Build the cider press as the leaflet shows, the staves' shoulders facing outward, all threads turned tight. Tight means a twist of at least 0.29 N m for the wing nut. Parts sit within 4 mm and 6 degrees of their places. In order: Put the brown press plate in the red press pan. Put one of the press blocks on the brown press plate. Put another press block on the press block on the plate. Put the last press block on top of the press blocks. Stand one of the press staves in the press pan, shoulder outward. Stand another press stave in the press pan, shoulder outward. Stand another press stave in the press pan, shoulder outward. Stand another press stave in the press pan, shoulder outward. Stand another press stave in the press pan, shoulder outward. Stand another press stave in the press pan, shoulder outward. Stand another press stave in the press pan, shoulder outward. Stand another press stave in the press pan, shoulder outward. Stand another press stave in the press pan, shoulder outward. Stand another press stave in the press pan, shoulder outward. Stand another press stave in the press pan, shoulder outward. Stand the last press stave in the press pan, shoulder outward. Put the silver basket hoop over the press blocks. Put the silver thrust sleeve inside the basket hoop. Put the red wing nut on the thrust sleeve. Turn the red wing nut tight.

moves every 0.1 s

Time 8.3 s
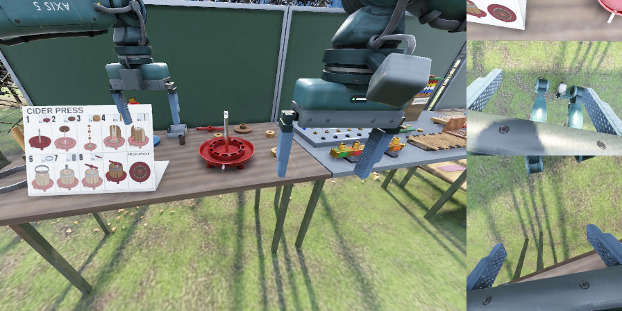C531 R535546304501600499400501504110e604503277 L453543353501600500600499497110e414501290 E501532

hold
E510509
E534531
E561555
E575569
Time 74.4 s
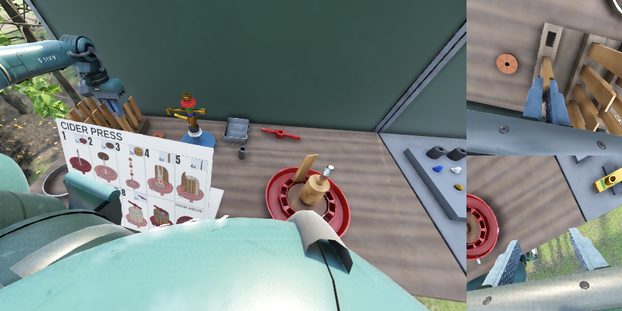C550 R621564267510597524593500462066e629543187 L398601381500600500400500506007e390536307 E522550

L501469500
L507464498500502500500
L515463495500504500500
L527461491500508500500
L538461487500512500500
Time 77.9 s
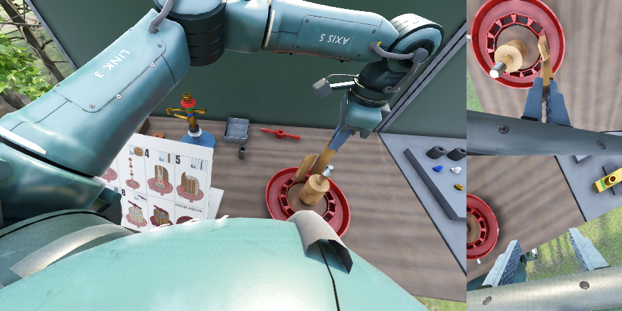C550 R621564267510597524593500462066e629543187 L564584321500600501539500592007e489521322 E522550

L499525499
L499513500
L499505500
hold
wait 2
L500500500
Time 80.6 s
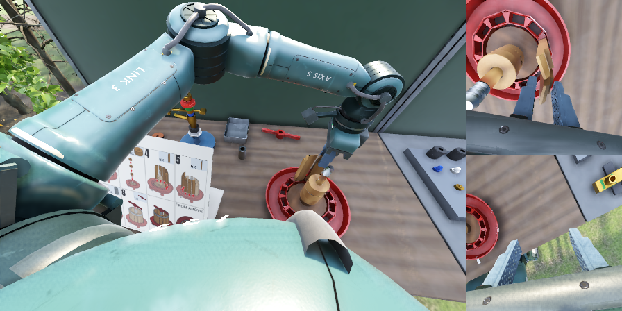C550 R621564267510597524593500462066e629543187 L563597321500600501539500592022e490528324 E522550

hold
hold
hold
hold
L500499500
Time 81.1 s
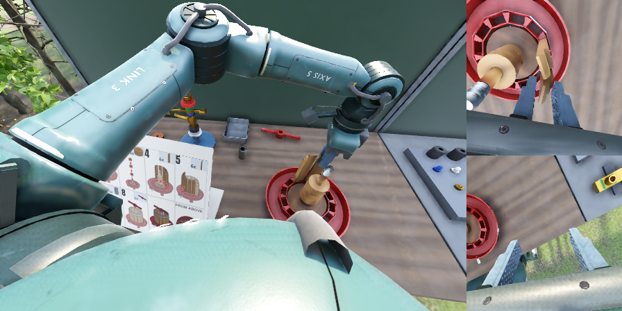C550 R621564267510597524593500462066e629543187 L563597321500600501539500592022e490528324 E522550

L500495500
L500489500
L498480501
L494473503500498500514
L482475507499494500500
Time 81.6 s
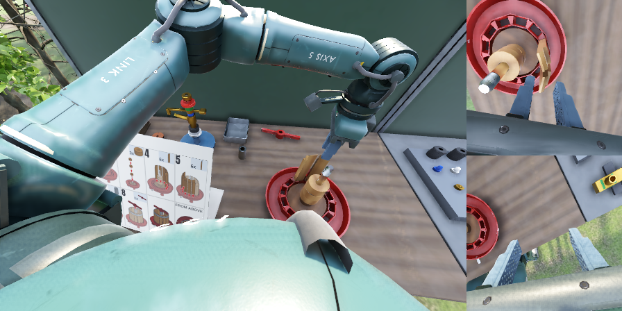C550 R621564267510597524593500462066e629543187 L561588322500600501536500593031e488524324 E522550

L468480513500489500500e468482510
L455486519500485500500e456483513
L447490523500483500500e449486513
L444493524499482500500
L442494525499481500500
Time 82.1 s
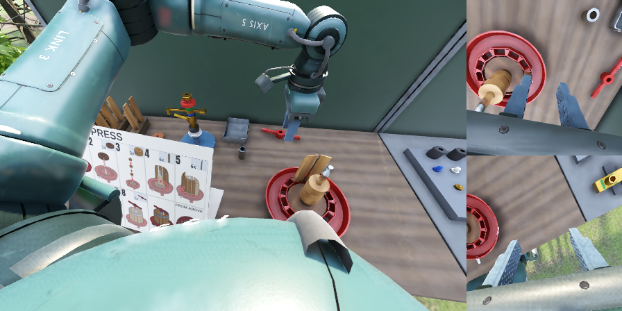C550 R621564267510597524593500462066e629543187 L535581333500600500507500600036e463516330 E522550

L443494524500481500500
L443493524500481501500
L443493524500481501500
L443493525500481501500e451498491
L443493524500482501500e454499488
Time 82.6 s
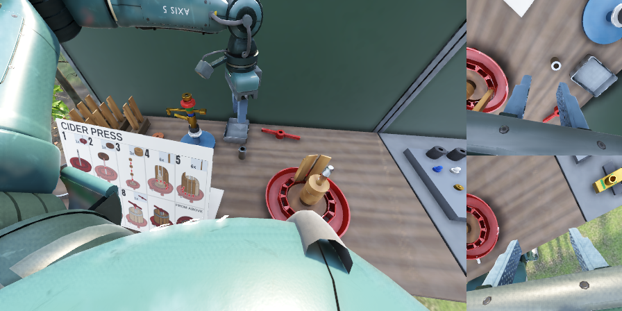C550 R621564267510597524593500462066e629543187 L504577347500600500471500596036e433516329 E522550

L443492524500481500500e455503486
L443493524500481500500e459506485
L443494524500481501500e463507484
L444494525500481501500e467508484
L443496525500481501500e470509484
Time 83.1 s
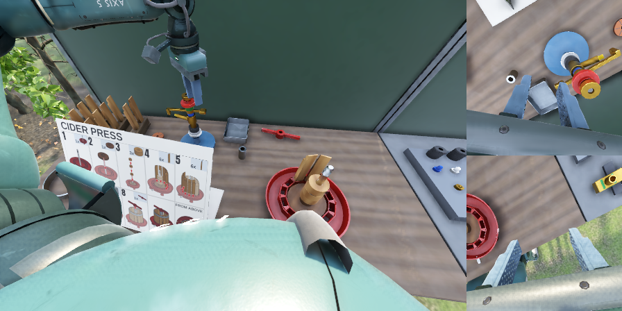C550 R621564267510597524593500462066e629543187 L472574361500600500439500579036e411519320 E522550

L444501524500482501500e474510485
L444506524500482500500e477512486
L445511523500482500500e481512488
L445514523500482501500
L445515524500482501500
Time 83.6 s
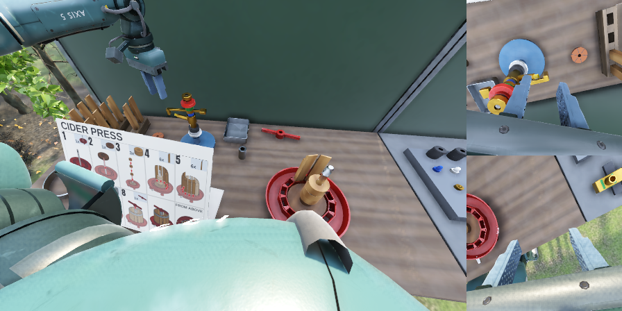C550 R621564267510597524593500462066e629543187 L442579374500600499415500553036e399525313 E522550

L445515523500482501500
L444515523501482501500
L444515524501482500500
L445515524500482500500
L448516523500483501500e510503509
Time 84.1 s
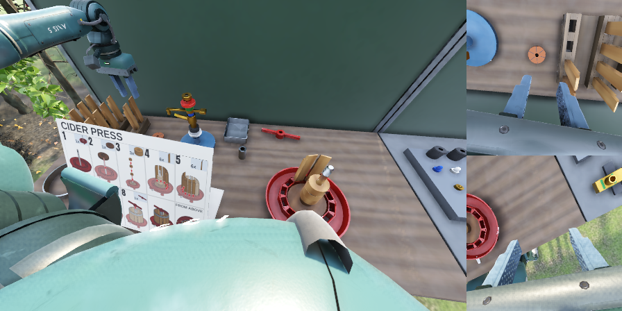C550 R621564267510597524593500462066e629543187 L411587387501600499402501521036e397530313 E522550

L456518519501485501500e512502513
L467518515501489501500e512506512
L482515509500494501500
L493512504500497500500
L499506501
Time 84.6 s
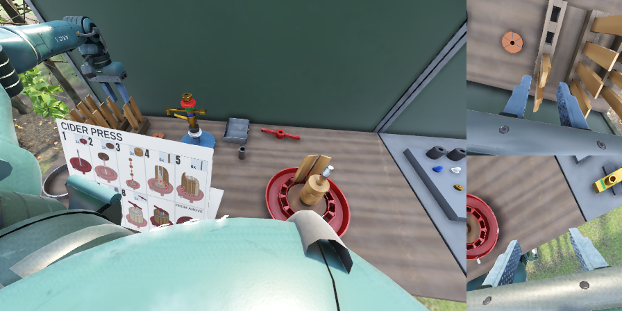C550 R621565267510597524593500462066e629543187 L398595393500600499400500506036e402533318 E522550

hold
hold
L501506501
L501512500
L501517500
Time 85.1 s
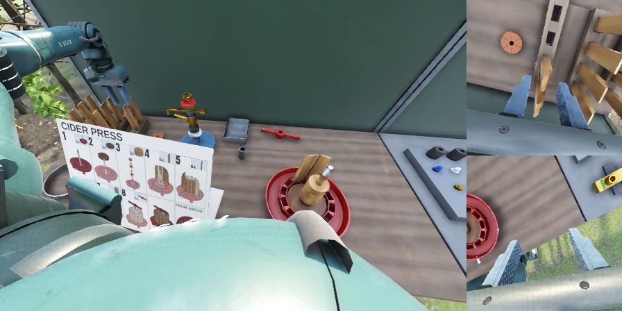C550 R621565267510597524593500462066e629543187 L399599393500600500400500506036e402534318 E522550

L500520500500500500484
L500517501
L500511500500500500469
L501505500
hold
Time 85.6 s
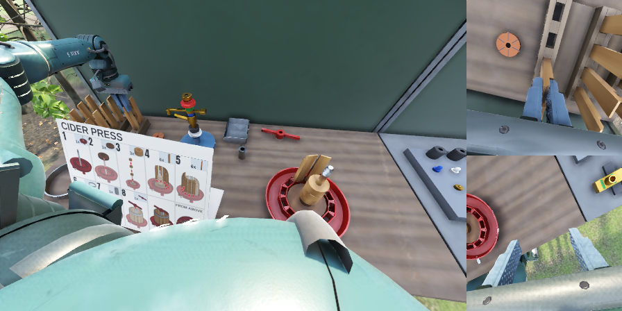C550 R621565267510597524593500462066e629543187 L399605393500600500400500506007e403537319 E522550

L500500500
L500499500
L500495500
L500488500
L500477500
L501469500500501500500
